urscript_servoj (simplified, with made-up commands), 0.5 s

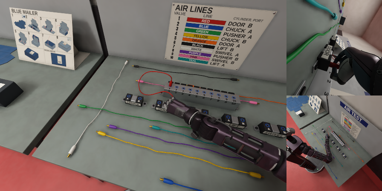R joints 25 58 -56 117 -20 -15 6, 498 -130 47, 92 -1 -39, 8 98 16, 1, tips 11 29 89, 16 48 91, 6 38 53, -8 36 47, -18 35 43. Torso joints 677. Base. Head 0 50. Camera 125 -1 534, 64 0 -76, 0 -100 0
servoj([0.4291, 1.0182, -0.9772, 2.0486, -0.3412, -0.2665, 0.1044])
rq_move(251)
set_thumb([0.011, 0.029, 0.089])
set_index([0.016, 0.048, 0.091])
set_middle([0.006, 0.038, 0.053])
set_ring([-0.008, 0.036, 0.047])
set_little([-0.018, 0.035, 0.043])
set_torso([0.677])
set_base([0.000, 0.000, 0.0000])
set_head([-0.0001, 0.8716])

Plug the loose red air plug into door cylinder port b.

servoj([0.4997, 1.0367, -1.0620, 2.0596, -0.3314, -0.3128, 0.1058])
rq_move(255)
set_thumb([0.017, 0.048, 0.077])
set_index([0.020, 0.028, 0.076])
set_middle([0.006, 0.038, 0.052])
set_ring([-0.009, 0.036, 0.047])
set_little([-0.018, 0.034, 0.043])
set_base([0.000, 0.000, 0.0001])
set_head([0.0020, 0.8728])
